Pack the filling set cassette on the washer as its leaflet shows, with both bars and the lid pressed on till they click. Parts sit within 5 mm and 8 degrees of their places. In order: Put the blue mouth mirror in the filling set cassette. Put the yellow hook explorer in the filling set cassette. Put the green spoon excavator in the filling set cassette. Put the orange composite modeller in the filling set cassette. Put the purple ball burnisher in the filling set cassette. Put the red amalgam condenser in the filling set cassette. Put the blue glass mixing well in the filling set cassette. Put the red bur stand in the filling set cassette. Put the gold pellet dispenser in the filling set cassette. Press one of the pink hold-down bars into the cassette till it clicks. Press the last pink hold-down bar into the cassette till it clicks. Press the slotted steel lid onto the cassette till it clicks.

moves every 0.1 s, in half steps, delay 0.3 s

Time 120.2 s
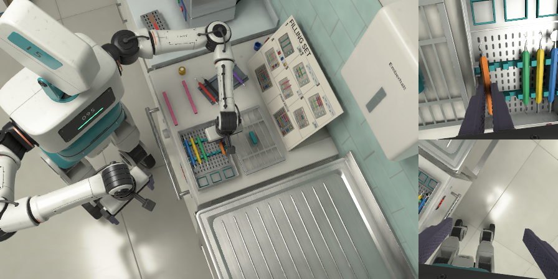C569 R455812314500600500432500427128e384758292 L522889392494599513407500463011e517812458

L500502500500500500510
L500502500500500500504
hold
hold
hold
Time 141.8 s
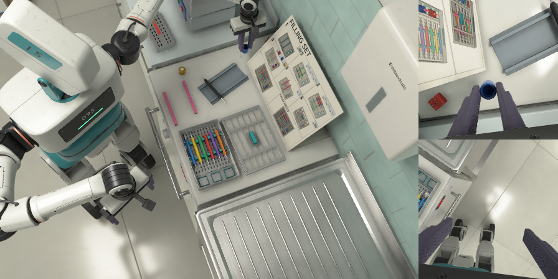C569 R455812314500600500432500427128e384758292 L546875480503599490406500465029e474797510

L474502381493500502500
L474502381493500502500
L474500381
L475500383495500503500
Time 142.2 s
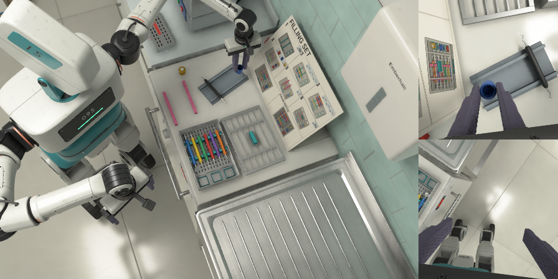C569 R455812314500600500432500427128e384758292 L541875457502599487406497466029e478798508

L475500383493500502500
L475500383493500502500
L474502384494500500500
L474502384494500500500
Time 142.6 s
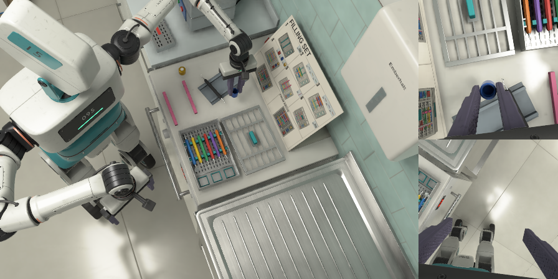C569 R455812314500600500432500427128e384758292 L536875431500599483406494466029e489800501

L475500383493502502500
L475500383495502503500
L475500383496500502500
L474502384494500500500e548512415
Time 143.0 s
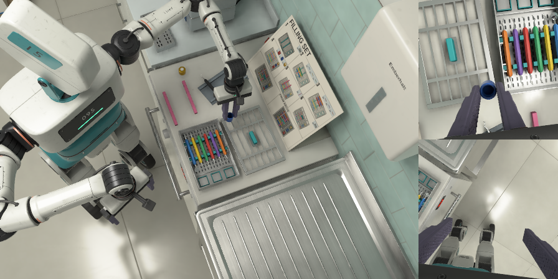C569 R455812314500600500432500427128e384758292 L531875405499598479406492466029e502804488

L474500384492500501500e541504414
L477500384
L477504390494500500500
L478510401493500502500
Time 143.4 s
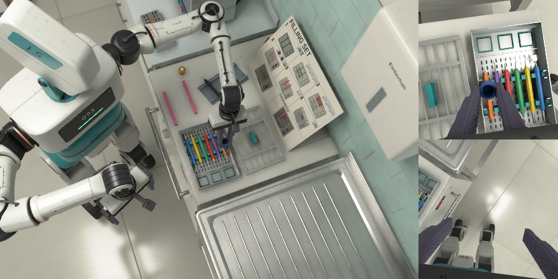C569 R455812314500600500432500427128e384758292 L525876376498597476406490467029e514807469

L484520433
L492526466
L498518490
L501506498
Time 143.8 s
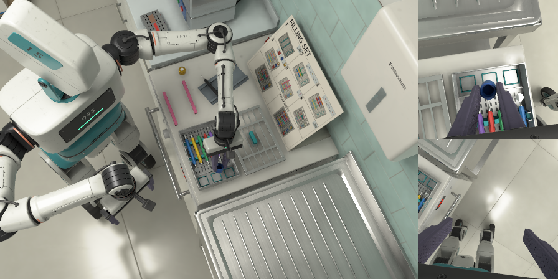C569 R455812313500600500432500427128e384758292 L521879358497596473406488467029e519810452

hold
hold
L497514503506502502500
L496530505510502504500
L496536502
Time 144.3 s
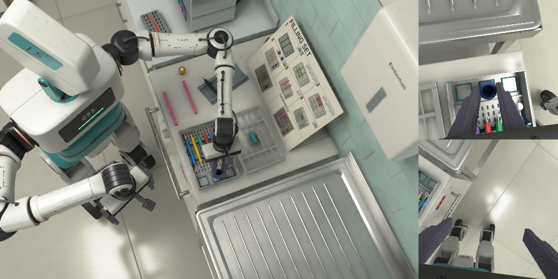C569 R455812314500600500432500427128e384758292 L521880357497596472406488467029e519811450

L500532500
L502518504
L502508507501500498500
L503502503510500495500
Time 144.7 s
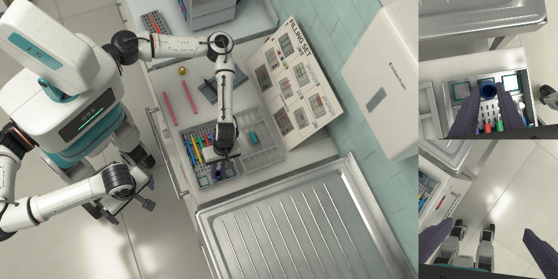C569 R455812314500600500432500427128e384758292 L520887357495597477406488468029e519813448

L500504500518500492500
L500506497521500492500
L498508496519500490500
hold
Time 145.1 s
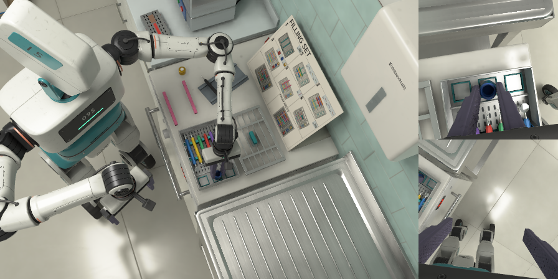C569 R455812314500600500432500427128e384758292 L520889358498599483406493467029e519813444

L500502500
L500500500500500500500
hold
L500500500500500500511
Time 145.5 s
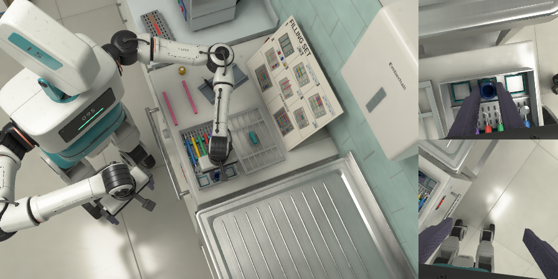C569 R455812314500600500432500427128e384758292 L520890357503600492406500467029e519813437

hold
hold
hold
L500498500
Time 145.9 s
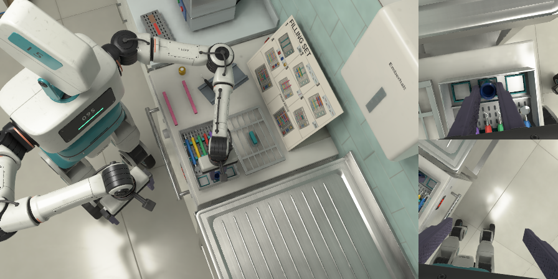C569 R455812314500600500432500427128e384758292 L520890357503600492406500467029e519813437

L499484502
L499468504
L503456518500498500500
L508456542500496500500e503470540
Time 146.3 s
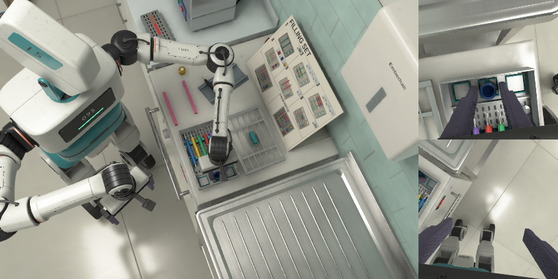C569 R455812314500600500432500427128e384758292 L520889358503600492406500467040e519812438

L516472575500492500500e498478575
L522490605500490500500e488492604
L525498617502488501500e479492615
L525500620502488501500
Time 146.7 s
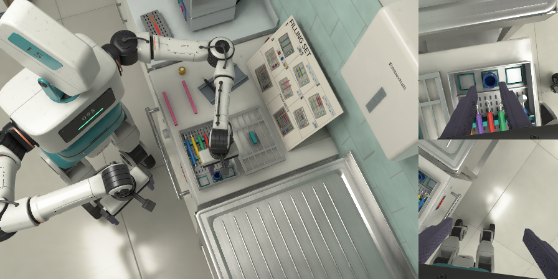C569 R455812313500600500432500427128e384758292 L521880364503600492406500465040e519808448

L523500619500488500500
L525498617500488500500
L526498619502488501500
L526500619502488501500
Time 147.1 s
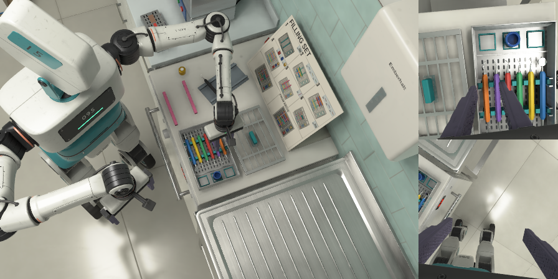C569 R455812314500600500432500427128e384758292 L527880393504600492411500455040e512806473

L525500617500488500500
L525498617500488500500
L526498619500488500500e432488565
L526500619500488500500e433494555
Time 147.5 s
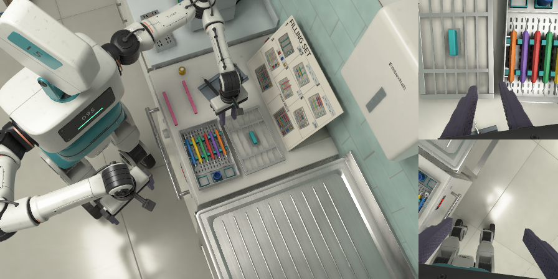C569 R455812314500600500432500427128e384758292 L532879420505600492415500447040e498803493

L526500619501488498500
L525498620503488500500
L523498619502488501500
L525500617500488500500
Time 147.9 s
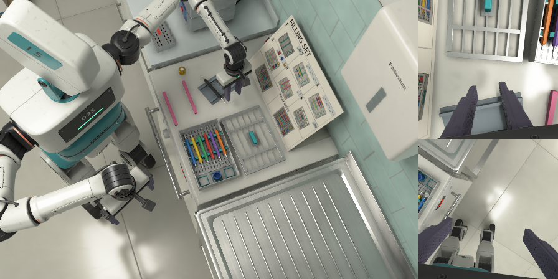C569 R455812314500600500432500427128e384758292 L537879443506599491420499441040e483800506

L530500614500488497500
L535498611500488497500e478502510
L545500601498488499500e495512503
L555500589497488495500
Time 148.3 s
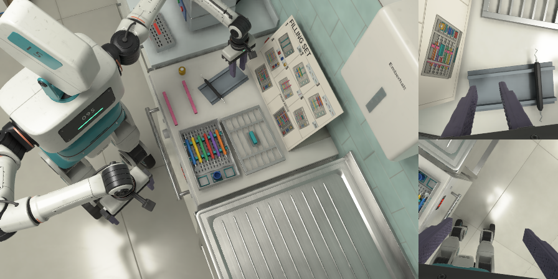C569 R455812314500600500432500427128e384758292 L542879469506599492425499434040e473798511

L567500572495490493500
L575502558495492493500
L579502546495492490500
L580502539495492490500
